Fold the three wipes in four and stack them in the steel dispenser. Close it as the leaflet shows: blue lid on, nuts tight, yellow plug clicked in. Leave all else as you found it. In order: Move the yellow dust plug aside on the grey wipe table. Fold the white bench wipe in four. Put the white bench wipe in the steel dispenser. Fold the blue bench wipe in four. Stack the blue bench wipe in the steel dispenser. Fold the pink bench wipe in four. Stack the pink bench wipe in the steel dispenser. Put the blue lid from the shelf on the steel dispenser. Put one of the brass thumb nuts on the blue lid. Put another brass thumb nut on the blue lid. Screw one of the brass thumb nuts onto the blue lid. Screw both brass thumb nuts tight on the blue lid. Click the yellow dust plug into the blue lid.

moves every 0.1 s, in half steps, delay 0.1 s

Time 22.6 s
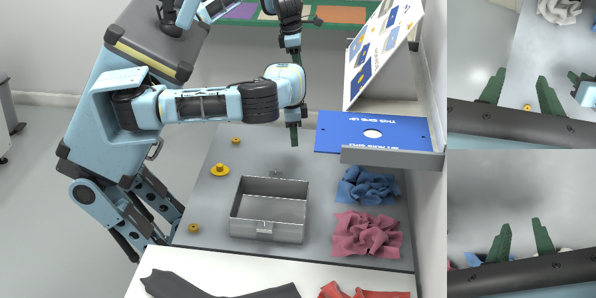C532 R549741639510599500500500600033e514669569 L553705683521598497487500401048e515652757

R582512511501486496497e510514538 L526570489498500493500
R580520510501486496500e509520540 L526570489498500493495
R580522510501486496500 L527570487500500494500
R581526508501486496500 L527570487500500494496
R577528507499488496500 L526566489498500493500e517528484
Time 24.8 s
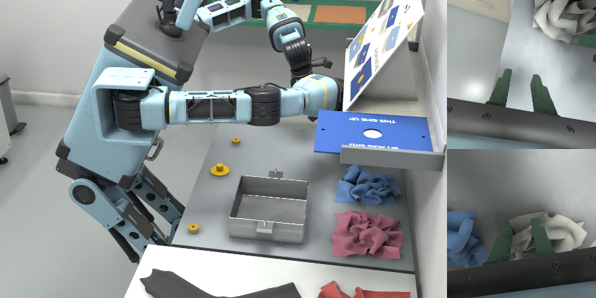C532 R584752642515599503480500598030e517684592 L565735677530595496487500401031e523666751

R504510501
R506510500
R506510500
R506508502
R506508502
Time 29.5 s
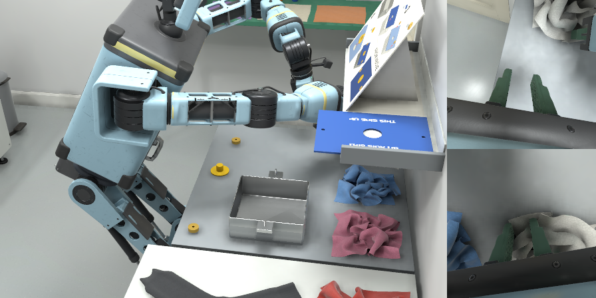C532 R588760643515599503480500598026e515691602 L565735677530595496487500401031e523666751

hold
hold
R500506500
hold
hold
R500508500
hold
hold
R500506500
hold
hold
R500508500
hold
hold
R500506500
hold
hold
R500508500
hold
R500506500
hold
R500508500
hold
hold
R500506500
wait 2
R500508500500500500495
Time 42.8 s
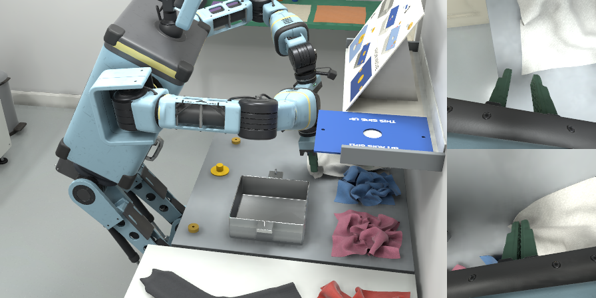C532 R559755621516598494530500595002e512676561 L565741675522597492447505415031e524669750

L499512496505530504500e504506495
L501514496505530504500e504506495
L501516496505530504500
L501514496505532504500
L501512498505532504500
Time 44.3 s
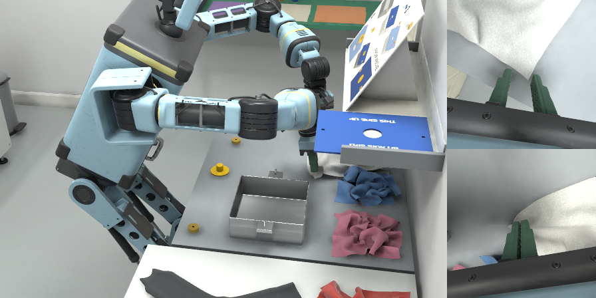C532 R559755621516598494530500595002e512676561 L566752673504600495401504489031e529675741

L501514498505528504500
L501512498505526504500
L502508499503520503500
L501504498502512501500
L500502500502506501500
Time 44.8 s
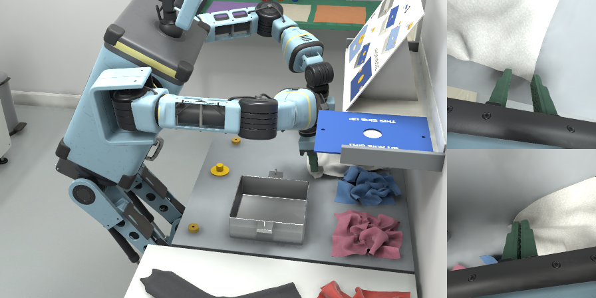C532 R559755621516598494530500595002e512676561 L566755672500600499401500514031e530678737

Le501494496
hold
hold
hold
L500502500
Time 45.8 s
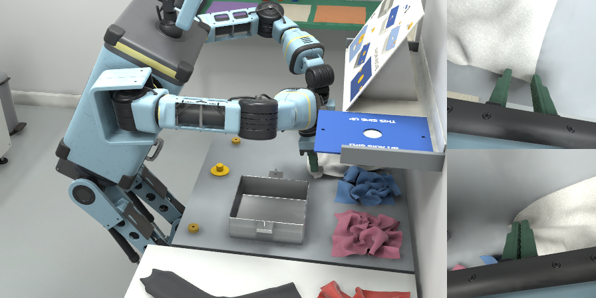C532 R559755621516598494530500595002e512676561 L566757672500600500401500517031e530678736

L500510500
L500510500501498498500
L500508500
L500508500500500500500
L500508500
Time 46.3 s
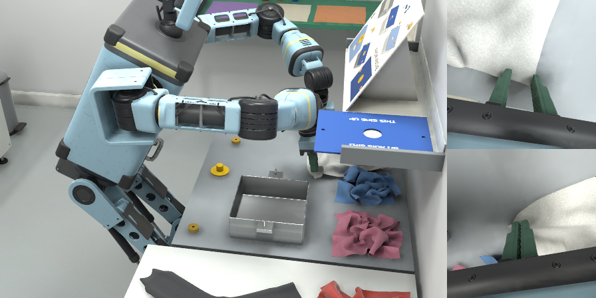C532 R559755621516598494530500595002e512676561 L566760672501600500401501516031e530679736

L500508500
L500500500500500500497
L500500500500500500509
hold
hold
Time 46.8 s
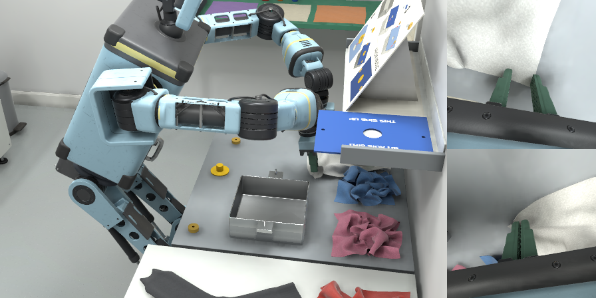C532 R559756621516598494530500595002e512676561 L566760672501600500401501516030e530680736

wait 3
L500502500
L500504500
L500506500
L500506500500500500496
hold
L500508500
hold
L500506500500500500496
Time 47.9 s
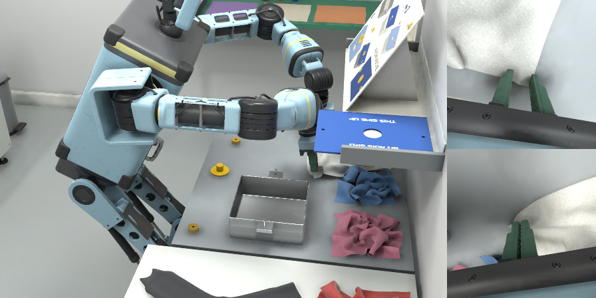C532 R559755621517598494530500595002e512676561 L566760672501600500401501516026e530680736

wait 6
L500508500
hold
L500506500
hold
hold
hold
hold
hold
L500508500
hold
hold
L500506500
hold
hold
hold
hold
hold
L500508500
hold
hold
L500506500
hold
hold
hold
hold
L500508500
hold
hold
L500506500
hold
hold
hold
hold
L500508500
hold
hold
L500506500
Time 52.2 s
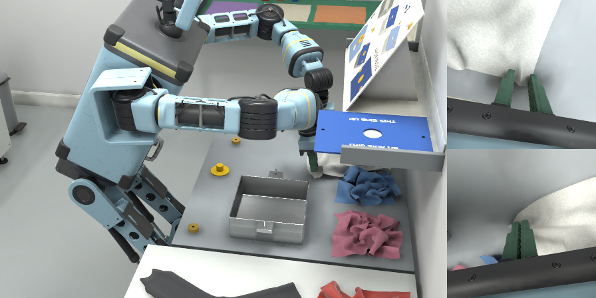C532 R559755621517598494530500595002e512676561 L566760672501600500401501516022e530680736

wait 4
L500508500
hold
L500506500500500500496
hold
hold
L499508502
hold
L500506500
hold
hold
L499508502
hold
hold
hold
L500506500
hold
hold
L499508502
hold
hold
hold
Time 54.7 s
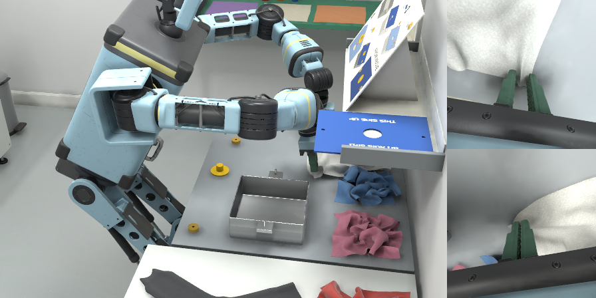C532 R559755621517598494530500595002e512676561 L566760672501600500401501516019e530680736

hold
L500506500
hold
hold
L499508502
hold
hold
hold
L500506500
hold
hold
L499508502
hold
hold
hold
hold
L500506500
hold
hold
L499508502
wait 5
L500506500
hold
L499508502
hold
hold
hold
L500506500500500500495
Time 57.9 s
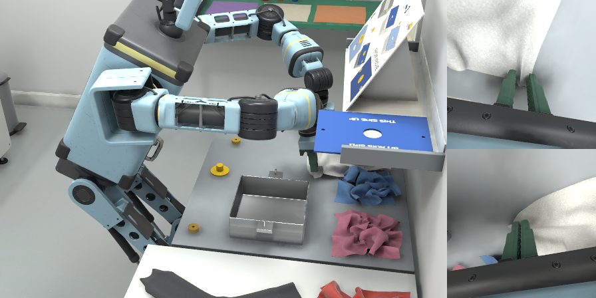C532 R559755621517598494530500595002e512676561 L566760672501600499401501516019e530680737

hold
L500508500
hold
L499508502500500500496
hold
L500506500501500502497
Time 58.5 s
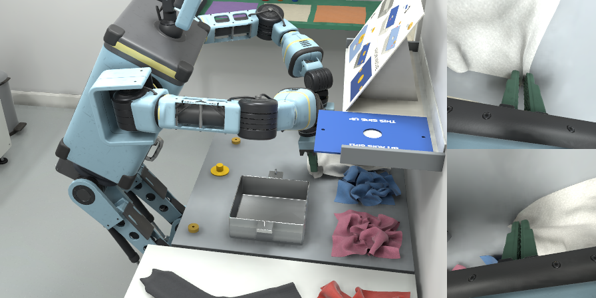C532 R559755621517598494530500595002e512676561 L566760672501600499401501516010e530680737

hold
L498508499500502500495
L498508501
hold
hold
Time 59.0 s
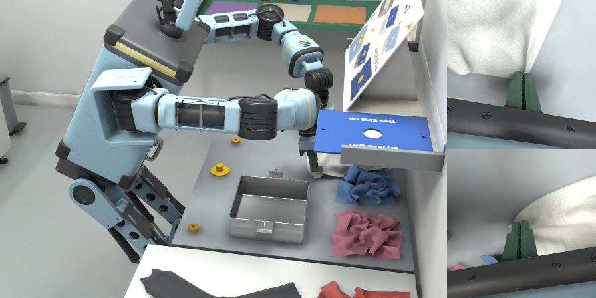C532 R559755621517598494530500595002e512676561 L566760672501600500401501516002e530680736

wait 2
R496494501 L493500502
R489488501 L487492503499498502500
R479476500501500502500 L481478503
R470468502 L474466503502498501500
R468462501501500502500 L470460504502496501500
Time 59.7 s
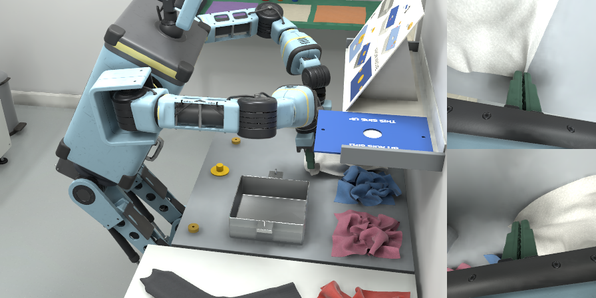C532 R555752621516599495530500595002e512674560 L563757672500600499401500515002e530679738

R466462503501500504500 L466458503
R466460503501502504500 L466458503500498500500
R464460502501502504500 L466458503499498502500e492472514
R464462502501500504500 L464458502
R464460502503500505500 L463458504
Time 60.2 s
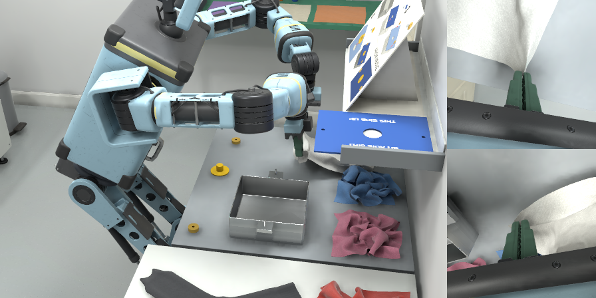C532 R546741622512599496530500595002e509668556 L554745673500600500401500513002e527672743

R464460502 L463460504
R463460504501500504500 L463460504
R463460504e490472493 L462460504
R464460502501500504500e488468492 L463458504
R466460503e489472495 L463458504
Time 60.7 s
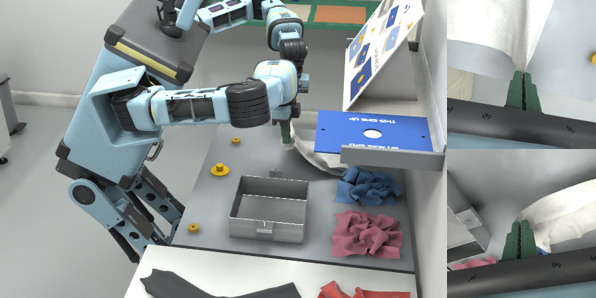C532 R536730623509600497530500595002e506661553 L543734674499600500401500513002e524666748

R466460503501500504500 L464458502
R468458503501500504500 L466460503
R470458504501500504500 L468458503502500501500
R470456504 L470456502e488468507
R472456503501500502500 L472456503500500500500
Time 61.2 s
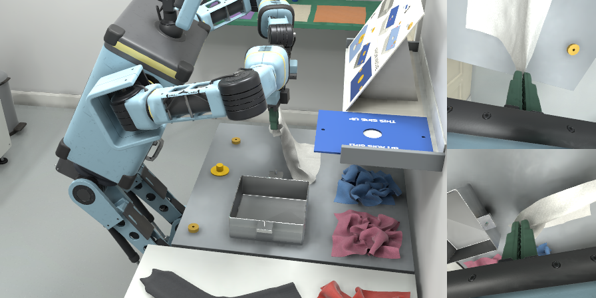C532 R527718624506600498530500595002e503655551 L534722675500600500401500513002e521660751

R475454501501500502500 L474454503
R476454504501500504500 L474454503
R478454504 L477452502
R479454502501500502500 L477452502
R479452500501500502500e484472498 L479450502
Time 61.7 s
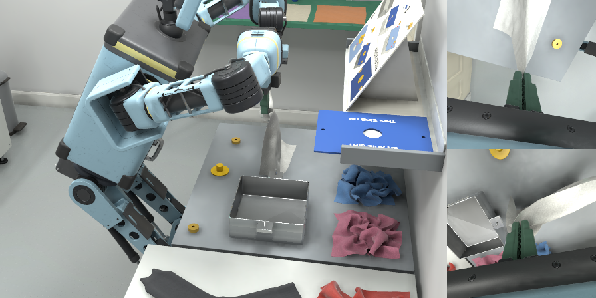C532 R520705625504600499530500595002e500649550 L527709676500600500401500513002e518653753

R479450502 L479450502
R481450503501500502500 L481450503e485472502
R481452503501500504500 L481450503e484470499
R483452501 L483450501
R485456500499500502500 L485456500
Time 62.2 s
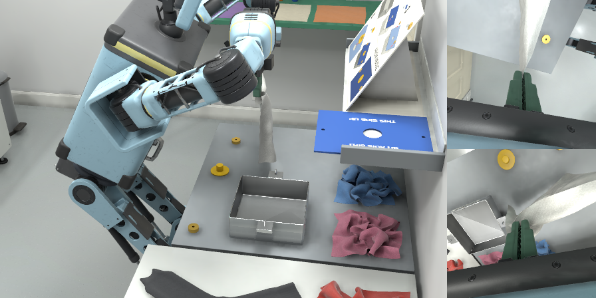C532 R514690625501600500530500595002e496641550 L521694677500600500401500513002e513645754

R491468502 L491466502
R496480501499500502500 L496478501
R498490501 L498490499
hold
R500500500 L500500500
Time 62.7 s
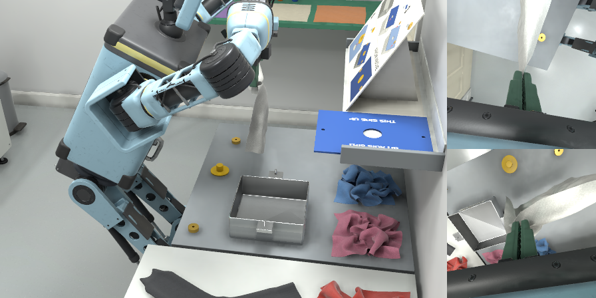C532 R513685625500600500530500595002e495639551 L519688677500600500401500513002e512643753

hold
hold
hold
hold
hold
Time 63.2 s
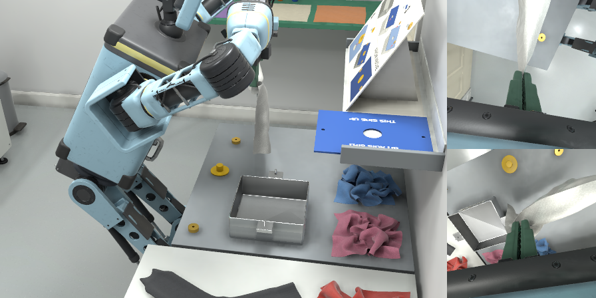C532 R513685625500600500530500595002e495639551 L519688677500600500401500513002e512643753

hold
hold
hold
hold
hold
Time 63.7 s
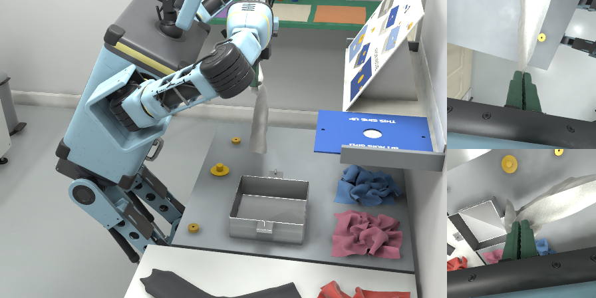C532 R513685625500600500530500595002e495639551 L519688677500600500401500513002e512643753

hold
hold
hold
hold
hold
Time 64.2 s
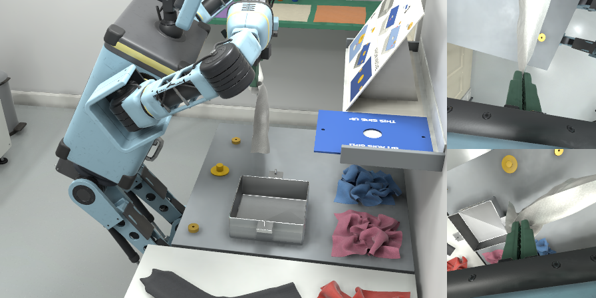C532 R513685625500600500530500595002e495639551 L520688677500600500401500513002e512643753

hold
hold
hold
hold
hold
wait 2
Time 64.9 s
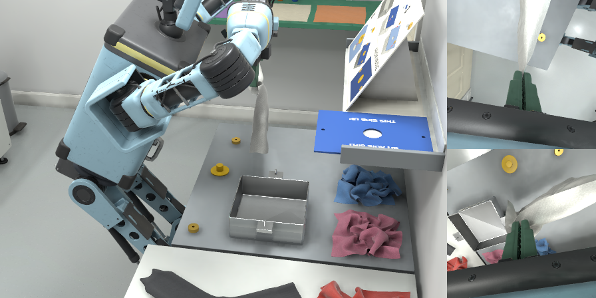C532 R513685625500600500530500595002e495639551 L519688677500600500401500513002e512643753

hold
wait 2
R496506501 L496504501
R491512502502500501500 L489510503
R489522503501500502500 L484516504
R486528504501500504500e503506497 L482520505
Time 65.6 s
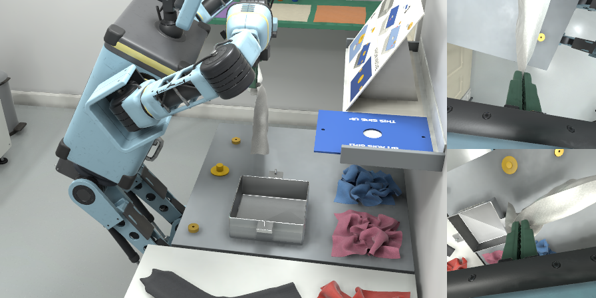C532 R512687626500600500530500595002e495639550 L518689677500600500401500513002e512643754

R486534504501500504500 L484524506
R487534503501500504500 L486526506
R489536503503500505500 L491526504
R493534502503500505500 L498526501
R496532501503500505500 L504526499e502504501
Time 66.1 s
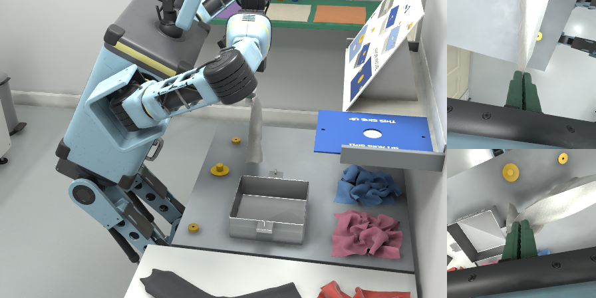C532 R508697627495600502530500595002e497644549 L514697678500600500401500513002e513646756

R498532501 L511526499
R498532501501500504500 L517524499501500498500
R502530501501500504500 L521524498
R511528499503500505500e505514497 L524524496
R517528499502500507500 L524522496
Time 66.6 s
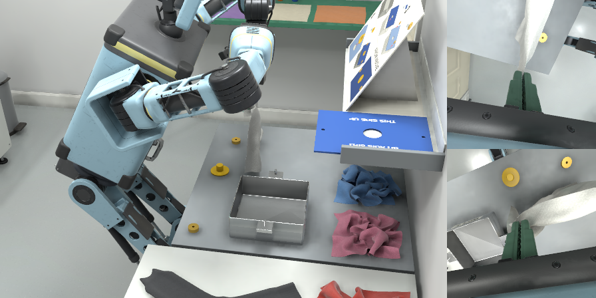C532 R508705627491600503530500595002e500649549 L518704678500600500401500513002e515649755

R521526498502500507500 L523522498
R524526496501500504500 L523522498
R526526495 L524520496
R526524497 L524520496
R526522497 L524518496
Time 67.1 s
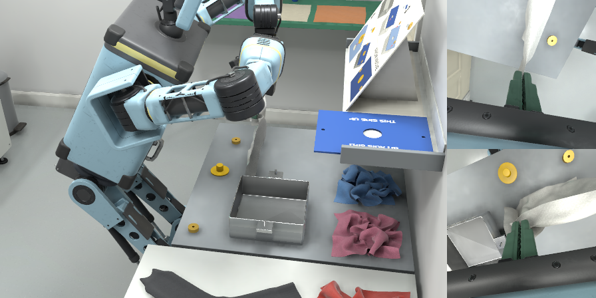C532 R514712626487599504530500595002e502655549 L525710677500600500401500513002e517653754

R528522496 L524518496
R528524496 L524520496
R528522497 L526520497
R528522497 L524520496
R528522497 L524518496e506506493
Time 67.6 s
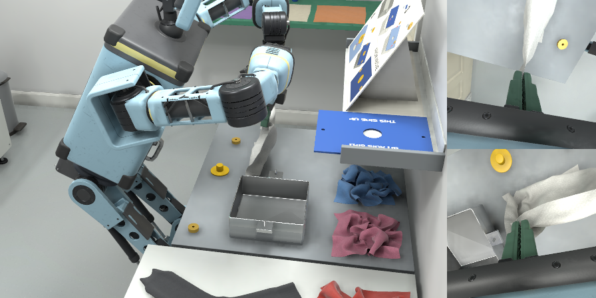C532 R521718625487599504530500595002e504658549 L531715676500600500401500513002e519656753

R528522496 L523518498e504502493
R526522497e505506505 L523520498
R526522497 L524520496
R528522497499500496500 L524522496
R528524496498500493500 L524522496
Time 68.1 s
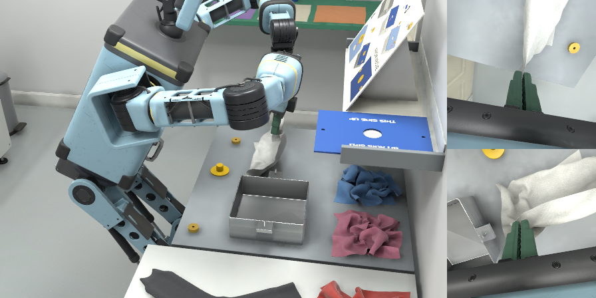C532 R529725624487599504530500595002e506662551 L538721675500600500401500513002e521658750

R528524496498500493500 L523520498
R526526497498500493500 L521520498
R526526497498500491500 L522520496
R528524497498500491500 L522522496
R528524497498500493500 L523522498
